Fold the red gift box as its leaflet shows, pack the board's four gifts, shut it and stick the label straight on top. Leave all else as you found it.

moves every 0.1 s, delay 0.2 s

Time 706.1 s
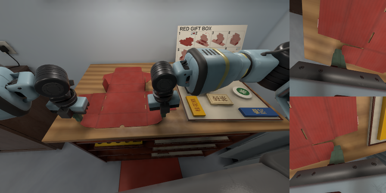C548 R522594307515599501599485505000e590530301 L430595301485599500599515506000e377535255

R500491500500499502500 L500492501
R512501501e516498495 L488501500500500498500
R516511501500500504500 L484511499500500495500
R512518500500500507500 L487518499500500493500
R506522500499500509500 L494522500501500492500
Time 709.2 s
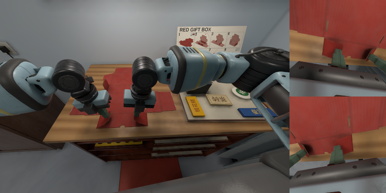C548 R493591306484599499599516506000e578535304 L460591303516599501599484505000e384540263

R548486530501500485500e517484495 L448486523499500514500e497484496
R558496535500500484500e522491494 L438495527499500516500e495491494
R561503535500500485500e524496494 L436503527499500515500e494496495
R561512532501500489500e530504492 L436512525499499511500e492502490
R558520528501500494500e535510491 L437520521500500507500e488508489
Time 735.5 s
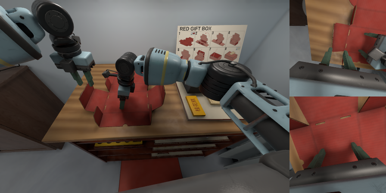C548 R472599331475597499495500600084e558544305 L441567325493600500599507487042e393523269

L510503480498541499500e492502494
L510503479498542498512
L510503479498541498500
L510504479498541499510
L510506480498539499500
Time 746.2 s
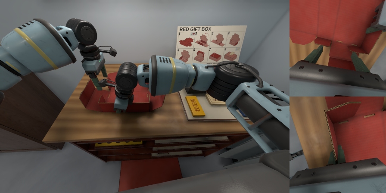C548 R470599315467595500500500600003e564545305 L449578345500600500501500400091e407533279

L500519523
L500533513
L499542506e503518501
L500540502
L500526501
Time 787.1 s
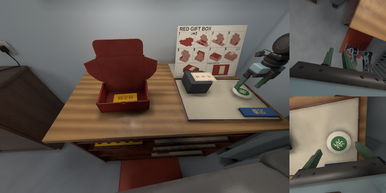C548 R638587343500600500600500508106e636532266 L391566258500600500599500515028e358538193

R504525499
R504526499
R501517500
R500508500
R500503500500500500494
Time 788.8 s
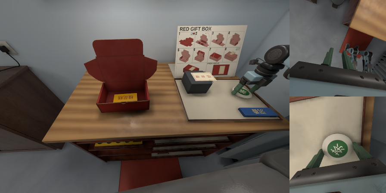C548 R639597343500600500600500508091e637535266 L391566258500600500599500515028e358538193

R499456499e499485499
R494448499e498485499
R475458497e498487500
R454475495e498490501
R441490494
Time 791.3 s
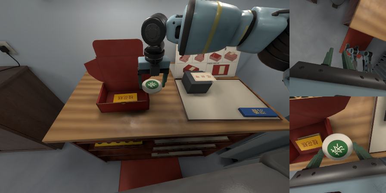C548 R507573332500600500600500508091e577515301 L391566258500600500599500515028e358538193

R442501505e438509495
R463500503e461505494
hold
hold
hold
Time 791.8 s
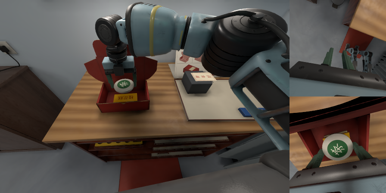C548 R477574333501600500600499508091e546518300 L391566258500600500599500515028e359538193

hold
R499500500
R499511501
R499531502
R499541502
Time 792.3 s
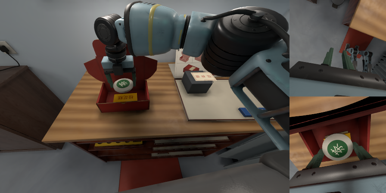C548 R477574334500600500600500508091e546518300 L391566258500600500599500515028e359538193

R499536501
R500524500
R500513500
R500504501500500500513
hold
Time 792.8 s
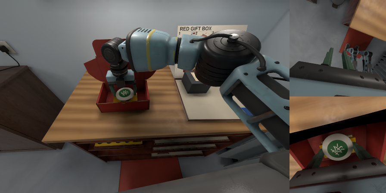C548 R477591334500600500600500508091e546528302 L391566258500600500599500515028e358538193

R500502500
hold
R502485499e502488498
R504459500e504475496
R517451497500497500500e520472498
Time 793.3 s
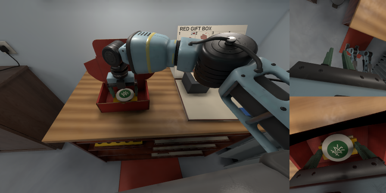C548 R477592334500600500600500508104e546528302 L391566258500600500599500515028e358538193

R539468492500494500500e545478502
R557485491500491500500e561485503
R563493490499490500500e567491499
R563494489499490500500e565495495
R563495489499489500500e562498491
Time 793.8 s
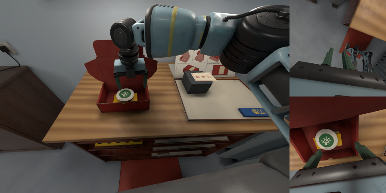C548 R491575332500600501599500516104e562517302 L391566258500600500599500515028e359538193

R563496489499487499495e561500486
R563498490500485499500e559503482
R563498491500483499495e557505478
R564499491499482500500e555510475
R563499491499481500495e552510471
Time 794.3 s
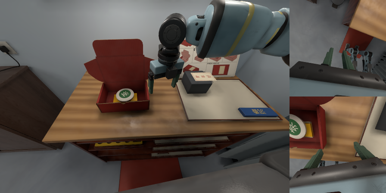C548 R524573326500600501593500538099e595516296 L391566258500600500599500515028e358538193

R562500492499481499500
R563499492500481499495
R563499492500481500500
R563499492500481500495
R563500492499482499500e533514460
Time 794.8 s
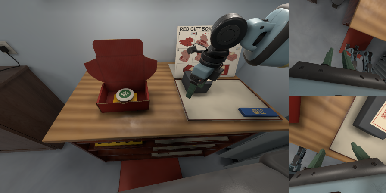C548 R558572321500600500574500567084e623522280 L391566258500600500599500515028e359538193

R563500491499481499495e528513460
R562499492500481499500
R562499492500481499495
R562499492500481499500
R562499493500481500495
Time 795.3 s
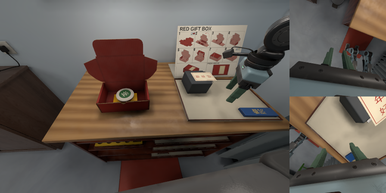C548 R592572317500600500547500588074e641530258 L391566258500600500599500515028e359538193

R562499493500481500500
R559504493500482499495
R555512493500484499500
R541525495500488499500
R522539498500494499500
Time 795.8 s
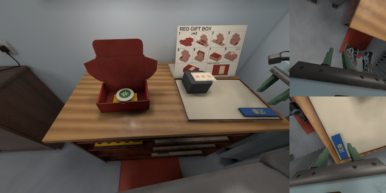C548 R625572312499600500513500599059e647538241 L391566258500600500599500515028e358538193

R507536500500498499500
R501519500
hold
hold
hold
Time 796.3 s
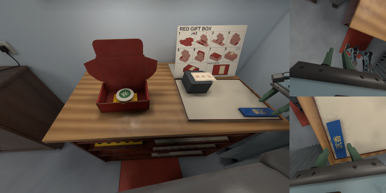C548 R637586310500600500502500600059e648541235 L391566258500600500599500515028e358538193

R499513502
R498525502
R499525501
R500517500
R500508500
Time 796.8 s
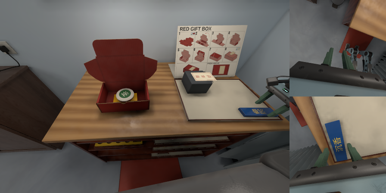C548 R636592311501600500502500600059e648542235 L391566258500600500599500515028e358538193

R500503500500500501494
hold
R500500500500500500500
R500500500500500500494
hold
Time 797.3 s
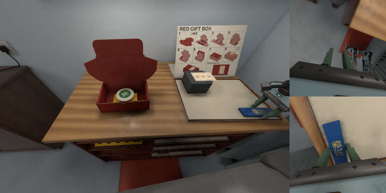C548 R636596311500600500502500600053e648542235 L391566258500600500599500515028e358538193

R500500500500500500494
hold
R500500500500500500494
hold
hold
R500498500
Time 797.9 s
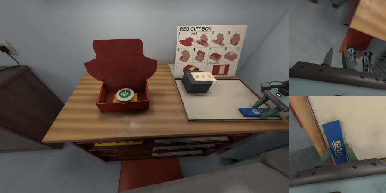C548 R636596311500600500502500600043e648542235 L391566258500600500599500515028e358538193

R500486500500500499504
R500472500
R499457500
R494450501
R475460503
R454477506500499500500
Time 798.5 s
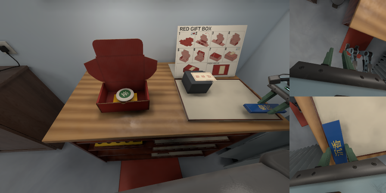C548 R636585311501600500502500600043e648541236 L391566258500600500599500515028e358538193

R442490507
R438497507500499500500
R438500507500499501500e489487531 Le500500501
R439501508499498501500e486484534
R439499508e483484536
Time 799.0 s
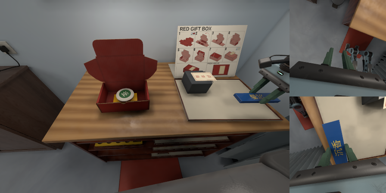C548 R613573314501600500501500600043e646537247 L391566258500600500599500515028e358538193

R438501507e479487539
R438500508500499501500e475485539
R437500508
R439499508501499500500
R438500508
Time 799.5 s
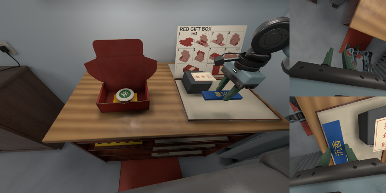C548 R579574318501600499499501600043e635529267 L391566258500600500599500515028e358539193

R439500508500499501500e460488536
R438500508500498501500e455487534
R438499508
R438499508500499500500
R438499508
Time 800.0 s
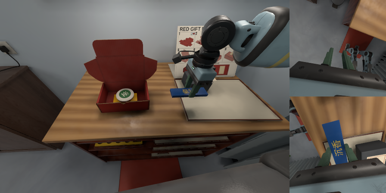C548 R546573323500600500496500600043e614522288 L391566258500600500599500515028e358539193

R439500508500499501500e445496521
R438501508e444495516
R439501509501499500500e441496512
R439501509501498500500e440500508
R439501509e438503504
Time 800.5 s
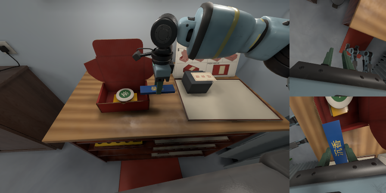C548 R513573327500600499495501600043e584520301 L391566258500600500599500515028e358539193

R438502510e435506499
R442502509501499501500e439505494
R465501506
R488499503
hold
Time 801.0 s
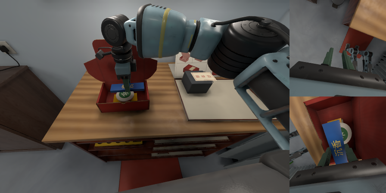C548 R478575332500600499492501600043e547522301 L391566258500600500599500515028e359538193

hold
hold
hold
R501517500
R502534499
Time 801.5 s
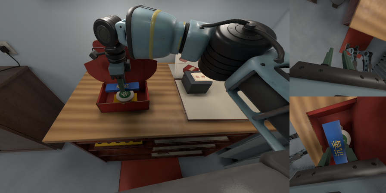C548 R477575332500600500492500600043e547522301 L391566258500600500599500515028e358539193

R502533499
R500521500
R500511500
R500505500500500500514
hold
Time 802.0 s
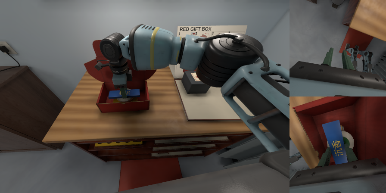C548 R477587332500600500492500600043e548529303 L391566258500600500599500515028e358539193

hold
hold
R500496500
R500479500
R500463500e498479496
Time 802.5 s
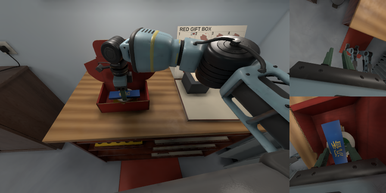C548 R477588332500600500492500600057e548529303 L391566258500600500599500515028e358539193

R500470500
hold
hold
R500501500
R502498500500500500497 L503499503500502500500
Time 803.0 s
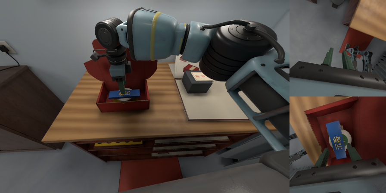C548 R477576332500600500492500600057e548522302 L391565258500600500599500515028e358538193

R514489500 L515494521500512500500
R527479501500500500497 L528488541500524500500
R534475502 L536485552500531500500
R535474501500500500497e533484499 L538485553501532500503
R534474500e532483497 L536485551501531500500
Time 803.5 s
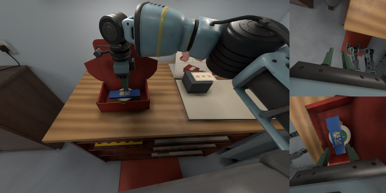C548 R483571332500600500492500600051e554520302 L397563267500600500600500497028e358534205

R533473499500500499497 L536485550501530500500
R533474500 L536485551500531500500
R533474501499500500497 L536485552500531500500e532482555
R533474504 L536484552501531500500e536483551
R531476507500500500497 L535484552502531500503e539486547
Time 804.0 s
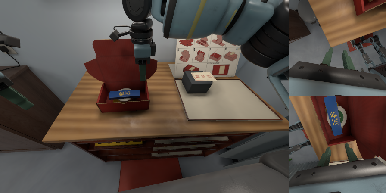C548 R501558332500600501492499600045e571513301 L416555294500600499582499442031e368523239

R524483516 L532487552501530501500e542491544
R515489526500500500497 L528489553501529501500e545491540
R506496532 L518494554501525500500
R499501533 L507498552501520500500
R496503531 L499501549501517500500
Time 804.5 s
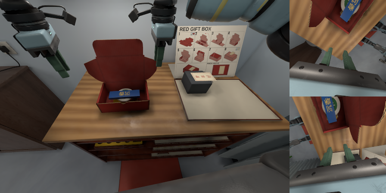C548 R515547339499600500492500600036e578510299 L435548322500600499538499407034e390516264

R497503529 L495502545501514500500
R498501521 L495502532501510500500
R499501510 L497502514
L497500503
hold
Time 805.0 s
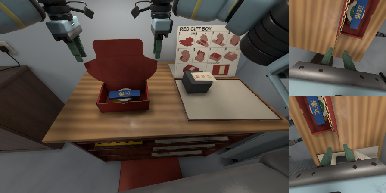C548 R515548354500600500493500600036e566512300 L436548346501600499508499400034e412516277

hold
R500508501499500500500 L499508501
R499520501e503506502 L499520501499500500500
R499529501498500500500 L498529502498500500500
R500531501498500500497 L499531502498500500497e496512502
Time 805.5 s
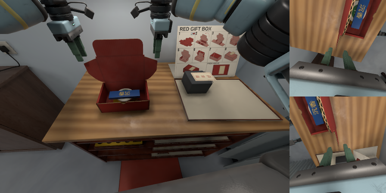C548 R515549355500600500492500600036e566513301 L436549347500600500508500400034e412517277

R500524500498500500500 L500523501
R500510500499500500497 L500510500
L500501500500500500497
R500499500500500500497
R500500500 L500500500500500500497
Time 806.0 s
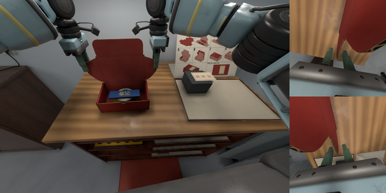C548 R515561355500600496492503600030e567518302 L435561347500600497508497400031e410522278

R500500500500500500497
L500500500500500500497
R500500500500500500497 L500500500
R500500500 L500500500500500500497
R500500500500500500497
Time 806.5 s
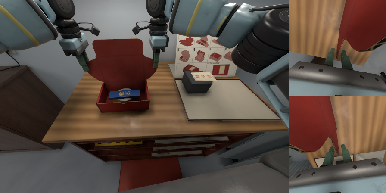C548 R515561355500600497492503600024e567518302 L435561348500600497508497400022e410522278

L500500500500500500497
R500500500500500500497
L500500500500500500497
R500500500500500500497
L500500500500500500497
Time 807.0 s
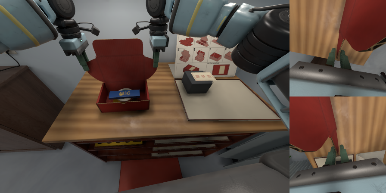C548 R515561355500600496492504600015e567518302 L435561348500600497508497400016e410522278

R500500500500500500497
L500500500500500500497
R500500500500500500497
L500500500500500500497
hold
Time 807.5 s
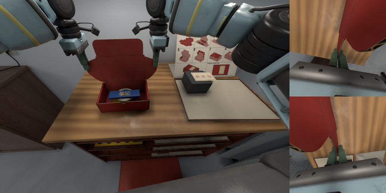C548 R515561355500600496492504600008e567518302 L435561347500600497508497400005e410522278

hold
hold
R500500496500508499500 L501500496500491500500
R499500490501522499500 L502499490500478500507
R498500485501531499500 L504499487501470501500
R496500484500533499500e510494497 L506499486500467501500
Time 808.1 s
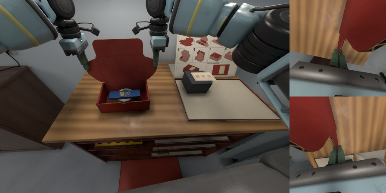C548 R515561355500600497497503600003e568518302 L435561347500600497513497401002e409522277

R495500485500533499500e506492497 L508499487500466500500
R493500486500534499500e502493498 L510500487500466500500
R491500487500534500500 L511500489500466500500
R490500488500533500500 L512500490500466500500e497494497
R489500489500533500500 L513500492500466500500
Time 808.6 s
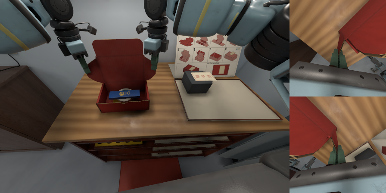C548 R513561347501600499554501584003e573515301 L439561340500600499566499425002e402522274

R488500490500534499500 L514500493500466500500
R487500493500534499500e491493498 L514500495500467500500
R486500494500534500500e490492498 L514500497500467500500
R485500496501533500500 L514500498500466500500
R485501498501533500500 L515500500501466500500
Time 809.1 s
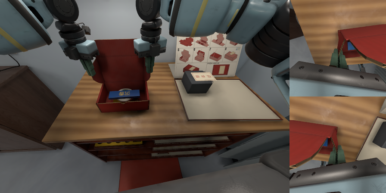C548 R506561341500600499595500531003e569512300 L446561335500600499599500484002e403520274

R490504495507524501500 L511503497507476500500
R498509490516510502500 L505508491516490500500
R503513485521501501500e527486492 L500512485521499501500e465500479
R504514485523498501500e523486492 L499513484522502502500
R504516487523498501500e517489493 L499515486523502503500
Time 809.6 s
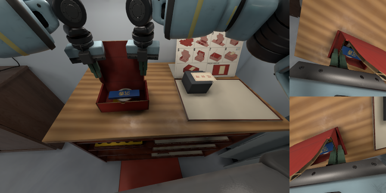C548 R500563339499599511600502492003e570509299 L452563333499599511597499523003e400520272

R504518488523498501500e510491494 L499516488522502503500
R504519489523498501500e504495497 L499517489522502503500
R503519490522498500500e500508504 L498517490522502503500
R502515493516499500500e499514507 L499513493516501502500
R501508497507500501500e500508504 L500506497507500500500
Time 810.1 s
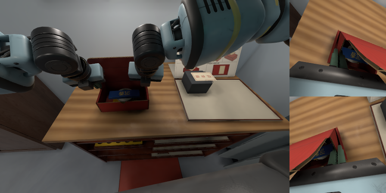C548 R502571332496585552600506498003e578503296 L452571326495585552598495517003e386522262

hold
hold
R501501500499500500515
hold
hold
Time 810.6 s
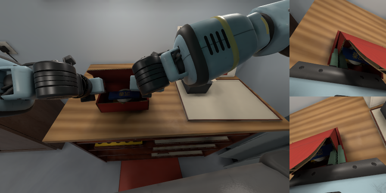C548 R502574330495576564600506501003e577507298 L452575325495576564599494515003e383525260

hold
hold
R501490493500498498500
R503475481500495495508e506492495
R516469482499487489500e522493492
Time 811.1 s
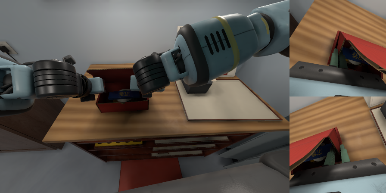C548 R502574329495577564600506501018e578507297 L452575325495577564599494515002e383525260

R536477495496477482500e542494486
R542485506497469479514e552505486
R531491509503463481500e550520490
R513496509510460486514e543528493
R497500507514458491500
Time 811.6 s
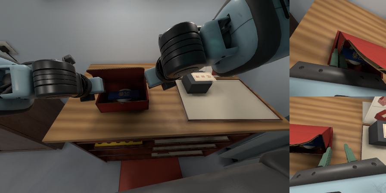C548 R516562326492580559590481539040e593505292 L451575324495577564599494516002e383525260

R488502505517457495515
R485504503517458497500
R485504502517459498515e526517487
R485504502517459498500
R484506503515464498503
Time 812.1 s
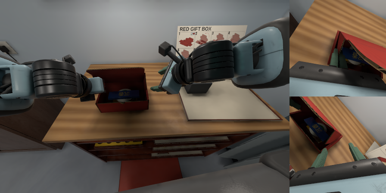C548 R512563329450564558530450581083e615520286 L451575324495577564599494516002e383525260

R480512507511474498500
R476516511506484499500
R475519513503492500500
R480516512501498500495
R489508506
